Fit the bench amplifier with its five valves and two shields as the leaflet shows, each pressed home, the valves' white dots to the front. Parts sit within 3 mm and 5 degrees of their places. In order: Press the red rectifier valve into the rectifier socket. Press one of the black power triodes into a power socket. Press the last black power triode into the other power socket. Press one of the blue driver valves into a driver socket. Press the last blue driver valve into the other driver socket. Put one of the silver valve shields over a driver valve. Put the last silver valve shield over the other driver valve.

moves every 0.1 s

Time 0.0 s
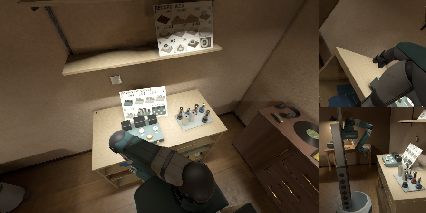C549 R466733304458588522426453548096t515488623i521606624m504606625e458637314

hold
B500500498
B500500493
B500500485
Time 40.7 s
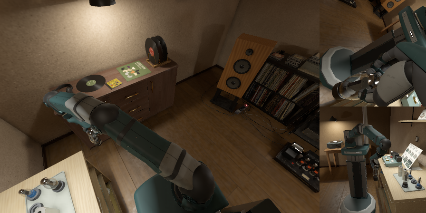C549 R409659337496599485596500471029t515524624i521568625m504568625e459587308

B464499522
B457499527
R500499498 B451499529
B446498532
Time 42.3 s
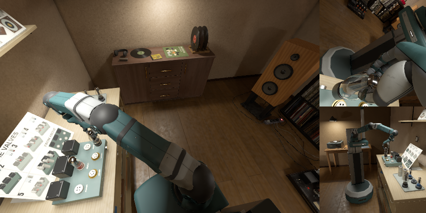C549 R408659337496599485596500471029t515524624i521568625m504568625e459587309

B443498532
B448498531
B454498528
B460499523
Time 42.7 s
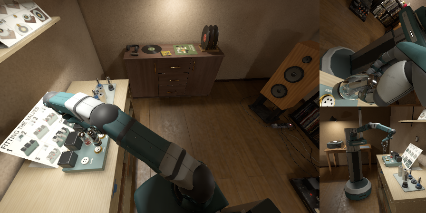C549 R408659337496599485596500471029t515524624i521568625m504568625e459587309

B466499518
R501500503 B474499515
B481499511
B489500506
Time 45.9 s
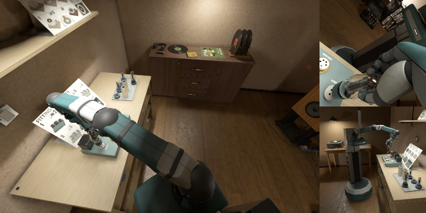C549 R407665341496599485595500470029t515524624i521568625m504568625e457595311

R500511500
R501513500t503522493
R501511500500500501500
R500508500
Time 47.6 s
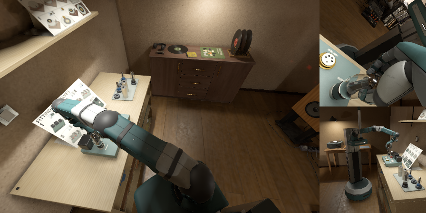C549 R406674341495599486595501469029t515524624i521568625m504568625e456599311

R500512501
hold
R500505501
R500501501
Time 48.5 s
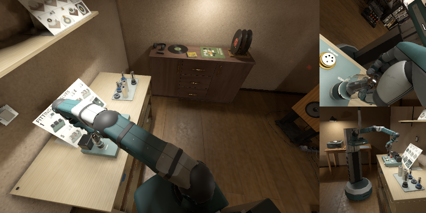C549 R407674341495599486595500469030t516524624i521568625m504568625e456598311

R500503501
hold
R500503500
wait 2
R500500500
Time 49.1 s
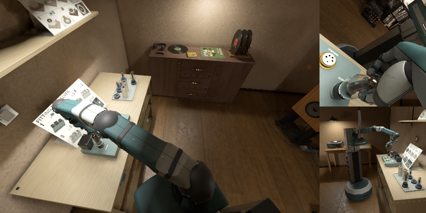C549 R407674341495599486595501469030t515524624i521568625m504568625e456599311

hold
hold
hold
R500500500
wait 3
Rt502516496i500489497m500495498
Rt500505499i500497499m500498499
Rt500499500i500501500m500501500
Rt500497500i500503500m500503500
Rt500495500i500506500m500506500
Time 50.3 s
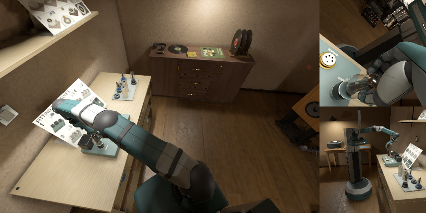C549 R407674341495599486595501469034t515522624i521570625m504570625e456599311

Rt500494500i500507500m500507500
Rt500497500i500504500m500505500
Rm500502500
R500497500
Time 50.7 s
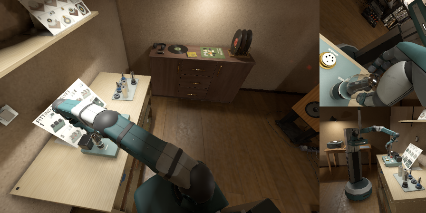C549 R407674341495599486595501469044t515517624i521576625m504576625e456599311

R500488500
R500479500
R501477496500499501500
R503480490498495502500t500497500i500503500m500503500
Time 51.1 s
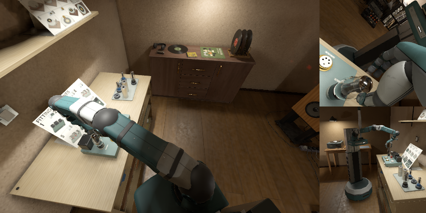C549 R407667340494599486595501470044t515517624i521576625m504576625e457594310

R505486480495487508500
R508493472493478514500
R509497470491472518500
R508499474491468520500
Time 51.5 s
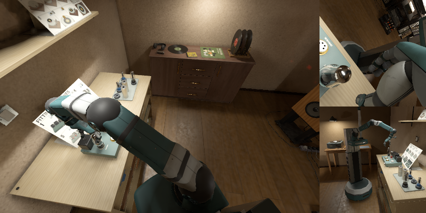C549 R409663329482595473598518498049t515515624i521579625m504579625e463574303

R507501478492466520500
R506502480493465519500
R505502479495464518500
R504503479496463518500
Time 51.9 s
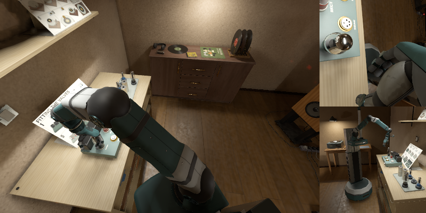C549 R411664319476584452578546542050t515515624i521579625m504579625e473559297

R503503479498463517500
R503502479499462516500
R503502478501462515500
R503502478502462514500
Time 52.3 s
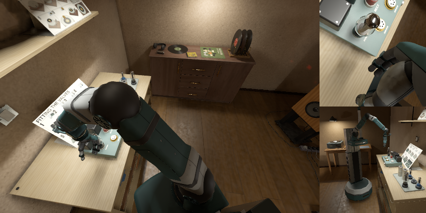C549 R413665309487579440530560574050t515515624i521579625m504579625e479551291

R502502478504462513500
R502502478505462512500
R503502477507462512500
R503502477508462512500
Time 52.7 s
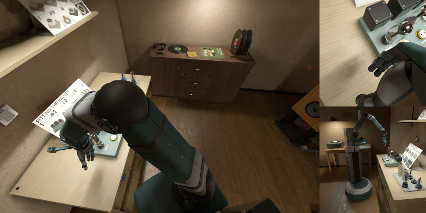C549 R414666299506583445474555579050t515515624i521579625m504579625e484547286

R503501476509463511500
R503501475510463511500
R504502475512462510500
R504502475513463510500
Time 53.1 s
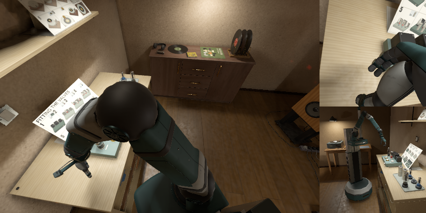C549 R416667290518592466426536557050t515514624i521579625m504579625e488543280

R504502474514464511500
R505502473515464510500
R506502473516465510500
R507503472516465511500
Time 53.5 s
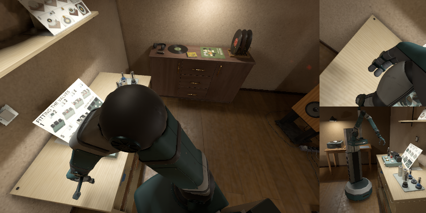C549 R418668281513599497402513514050t515514624i521579625m504579625e492541275

R508504469517466511500
R509505466516468510500
R509505466512474508500
R507504470507482505500
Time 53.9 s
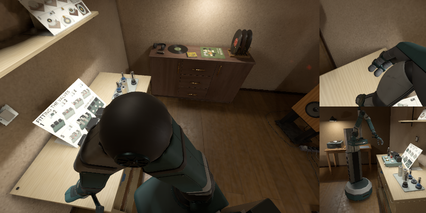C549 R421670269494597522405501469050t515514624i521579625m504579625e493540270

R504503482503491502500
hold
hold
hold
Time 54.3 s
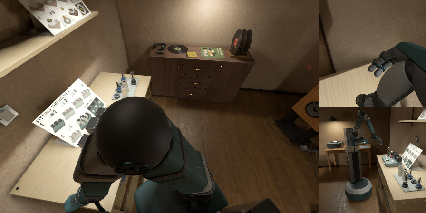C549 R422671265490597524408500462050t515514624i521579625m504579625e493540268

hold
hold
B500500496
B500500487
B500500474
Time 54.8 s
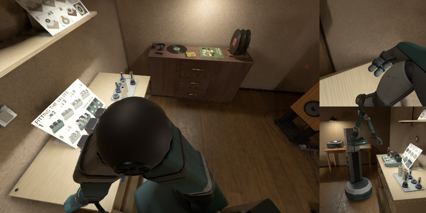C549 R422671264490597524407500462050t515514624i521579625m504579625e493541269

B500500460
B500500449
R501500501 B500500440
B501500433
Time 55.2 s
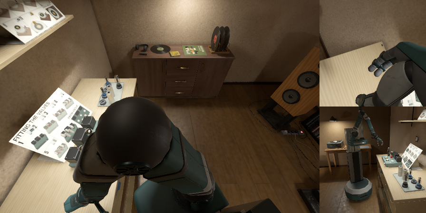C549 R422671265490597524407500462050t515514624i521579625m504579625e493540269

B501500427
B501500424
B501500424
B501500427
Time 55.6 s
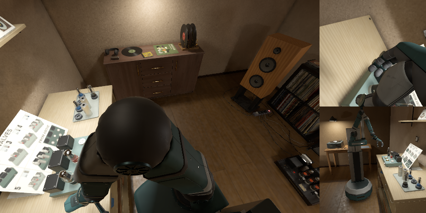C549 R422671265490597524407500462050t515514624i521579625m504579625e493540269

B501500431
B501500439
B501500447
B501500458
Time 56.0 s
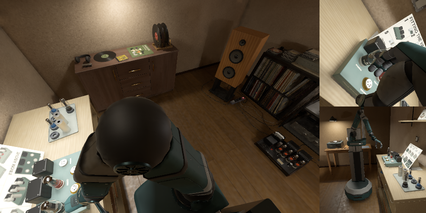C549 R422671264490597524407500462050t515514624i521579625m504579625e493540268

B501500470
B500500484
R500500499 B501500495
B505500501
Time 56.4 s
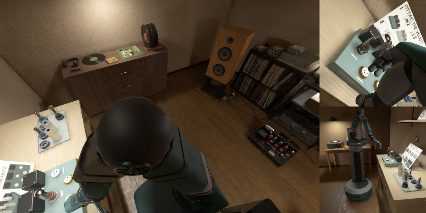C549 R422671264490597524407500462050t515514624i521579625m504579625e493541269

B510500502
B515500501
B520500500
B525500500
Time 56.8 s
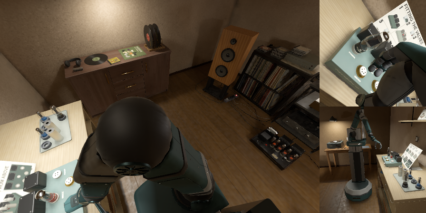C549 R422671264490597524407500462050t515514624i521579625m504579625e493541269

B529500500
B534500500
B539500501
B544500502
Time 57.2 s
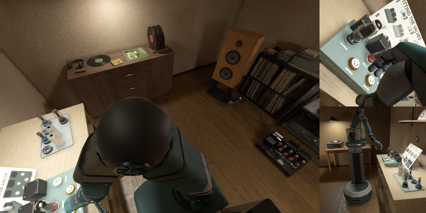C549 R422671265490597524407500462050t515514624i521579625m504579625e493541269

B548500503
B551500504
B555500505
B558499506
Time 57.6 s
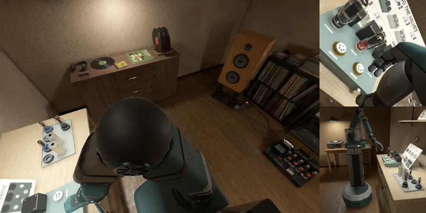C549 R422671264490597524407500462050t515514624i521579625m504579625e493541269

B562499507
B564500510
B567500512
B569500511
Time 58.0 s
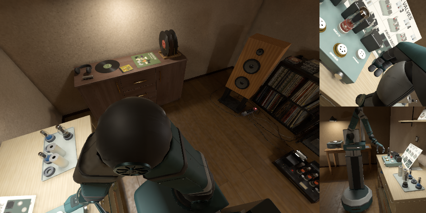C549 R422671264490597524407500462050t515514624i521579625m504579625e493541269

B572500512
B572500513
B573500513
R500499499 B575500514
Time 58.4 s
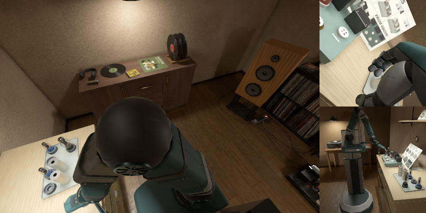C549 R422671264490597524407500462050t515514624i521579625m504579625e493541269

B576500514
B575501514
B575501514
B574500512
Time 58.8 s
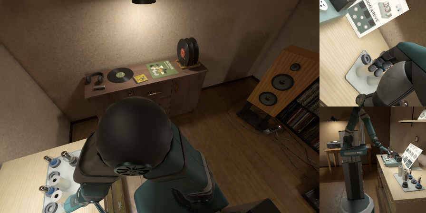C549 R422671264490597524407500462050t515514624i521579625m504579625e493540268

B572500511
B571501514
B570501514
B568501511
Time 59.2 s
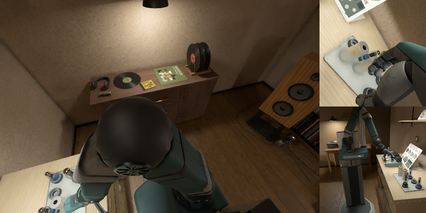C549 R422671264490597524407500462050t515514624i521579625m504579625e493540268

B566500510
B562500510
B560500511
B556501511
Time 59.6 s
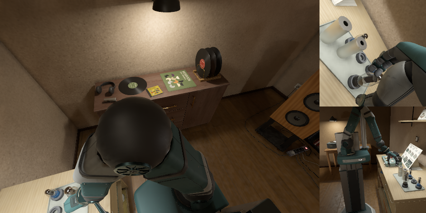C549 R422671264490597524407500462050t515514624i521579625m504579625e493540268

B553501510
B549500507
B545500506
B540500507
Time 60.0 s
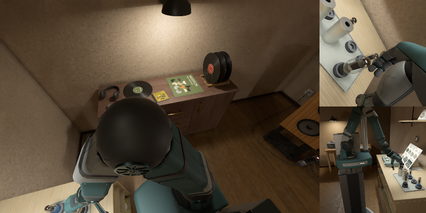C549 R422671264490597524407500462050t515514624i521579625m504579625e493540268

B535500507
B531500505
B527500505
B522500504
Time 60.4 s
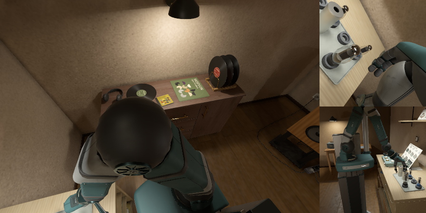C549 R422671264490597524407500462050t515514624i521579625m504579625e493540268

B516500503
B511500502
B506500501
hold
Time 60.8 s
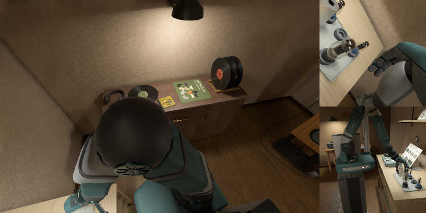C549 R422671264490597524407500462050t515514624i521579625m504579625e493540268

hold
hold
R493503488499498500500
R485507474498495499500
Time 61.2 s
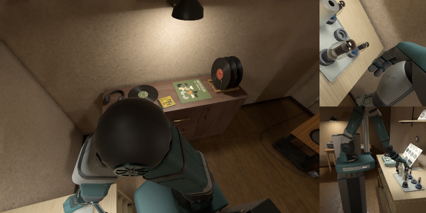C549 R420671262490597523408500461050t515514624i521579625m504579625e491541268

R478510462498494499500
R475511456497494499500
R479509461497496499500
R485506471498497499500
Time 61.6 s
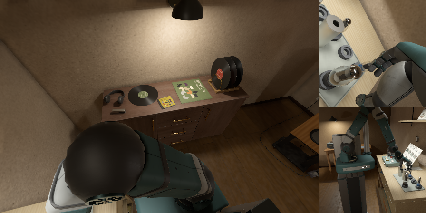C549 R411675246490598519411500454050t515514624i521579625m504579625e483546261

R492503483499498500500
R497501490
R499500495
hold
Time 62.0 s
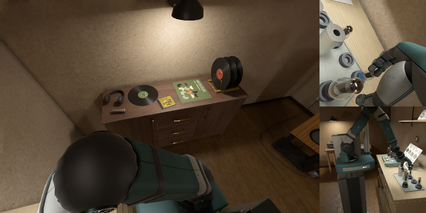C549 R409676241490598518412500452050t515514624i521579625m504579625e481548259

R501500499500500500500
R501500500
hold
hold
R500505500
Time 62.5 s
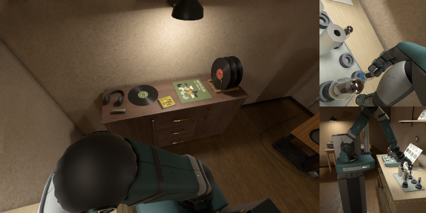C549 R409677241490598518412500452050t515514624i521579625m504579625e481548259

R500511501
R500516501
R500519501
R500519500
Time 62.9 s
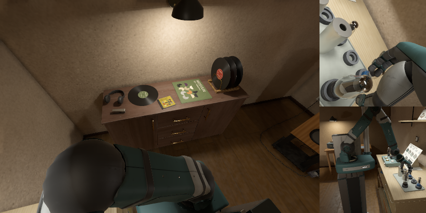C549 R409684242490598518412500452050t515514624i521579625m504579625e476552258

R500515500t500506500i500495500m500495500
R500511500
R500508500i500495500m500495500
Rt500504500i500495500m500495500
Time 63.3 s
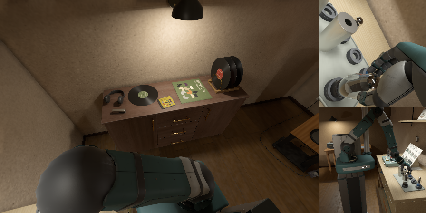C549 R409688242490598518412500452039t515520624i521574625m504574625e472555257

Ri500495500m500495500
Rt500503500i500495500m500495500
Rt500503500i500495500m500495500
Rt500499500i500499500m500495500
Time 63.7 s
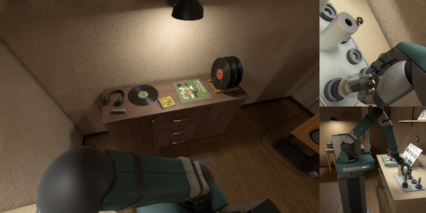C549 R409688242490598518412500452032t515522624i521569626m504568625e472555257

Rt501500500i500498500m500500499
Rt501510498i500494498m500498499
Rt501519496i500488497m500497498
Rt501521495i499487496m500495498
